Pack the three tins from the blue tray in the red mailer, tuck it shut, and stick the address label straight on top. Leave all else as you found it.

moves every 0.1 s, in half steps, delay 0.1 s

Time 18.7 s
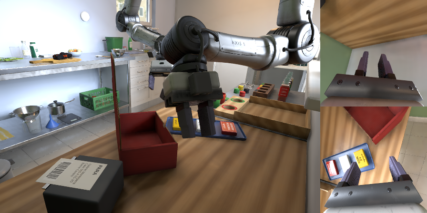C522 R503553432491583445404508527074e456485517 L516543325514585449596500526028e584505382

R589572478461474518500
R561562474473480514500
R529548476485488509500
R506528483
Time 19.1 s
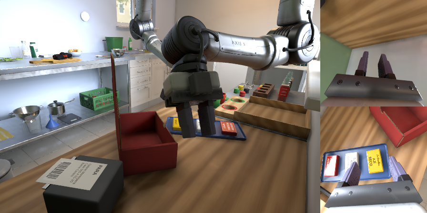C522 R520567427493566425400501510074e474493513 L517543325514585449596499526028e584505382

R501510494497498501500
hold
L500500500
hold
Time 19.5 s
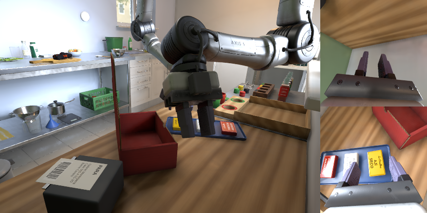C522 R521569426494564423400500508074e476495511 L516543325514585449596500526028e584505382

hold
R497500501
hold
R498500499
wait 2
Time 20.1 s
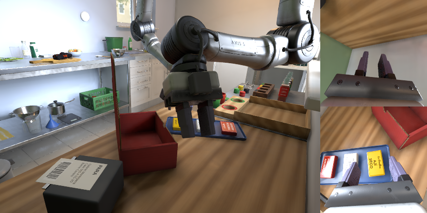C522 R520569425494564424400500508074e476495511 L516543325514585449596500526028e584505382

hold
R499516490
R497534479
R496544472
R497546475
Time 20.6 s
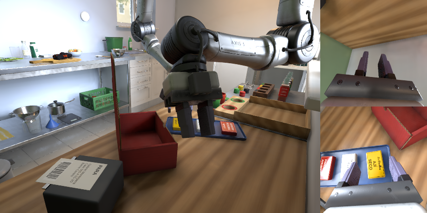C522 R520573423494564423400500508074e477496508 L516543325514585449596500526028e584505382

R498538480
R500528486500500500475
R500516493
R499508497
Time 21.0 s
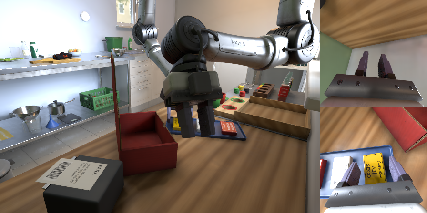C522 R519581419494564423400500508074e480499501 L516543325514585449596500526028e584505382

hold
hold
hold
hold
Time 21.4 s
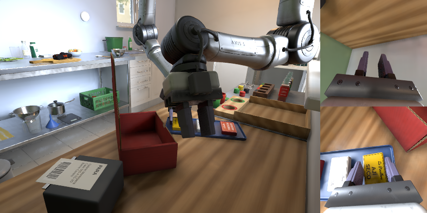C522 R519582418494564423400500508055e480500500 L516543325514585449596500526028e584505382

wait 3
R502498501
hold
R502500501
hold
hold
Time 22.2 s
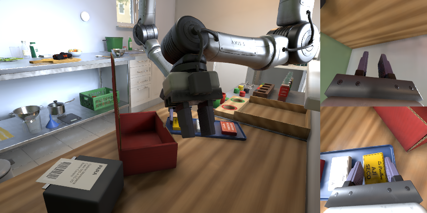C522 R520582419494564423400500508055e480500500 L516543325514585449596500526028e584505382

R500474500
R499446494
R493428477500492500500
R486420454500486500500
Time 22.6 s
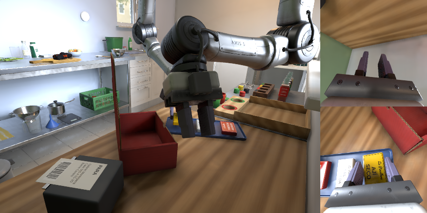C522 R520574418495564424400500507055e479498503 L516543325514585449596500526028e584505382

R476426429500484500500
R467444416500482500500
R455462413500482500500
R442476415500482500500
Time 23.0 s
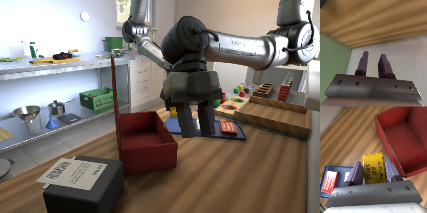C522 R514560402504565424400500495055e467498499 L516543325514585449596500526028e584505382

R433488418500482500500
R426494421500482500500
R425498423500482500500
R427500429500482500500
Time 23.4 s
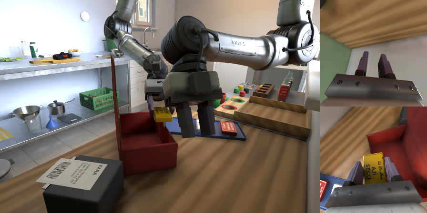C522 R499558385514564425402500481055e450496482 L516543325514585449596500526028e584505382

R440500441500488500500
R459500460500494500500
R483500482
hold
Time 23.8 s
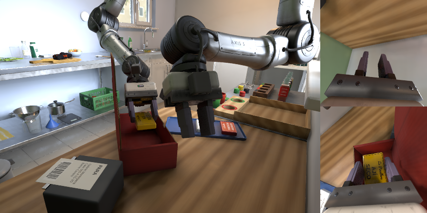C522 R488558373520564426404500473055e438491468 L516543325514585449596500526028e584505382

R500500500
hold
R500504500
R502524501
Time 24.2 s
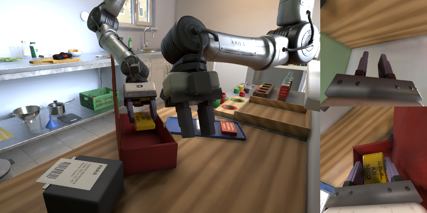C522 R488558373520564426404500473055e438490468 L516543325514585449596500526028e584505382

R502548501
R501568498
R499578497
R500572500
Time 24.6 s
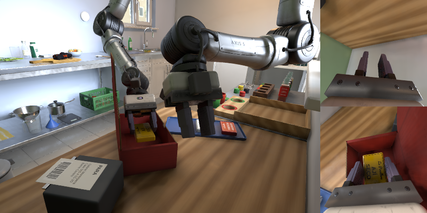C522 R488569373521564426404500473055e444494467 L516543325514585449596500526028e584505382

R501558503
R499540502
R499526502500502500516
R500512500
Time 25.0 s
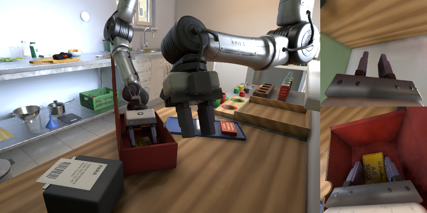C522 R488581373520564426404500473055e454499466 L516543325514585449596500526028e584505382

R500506500
hold
hold
hold
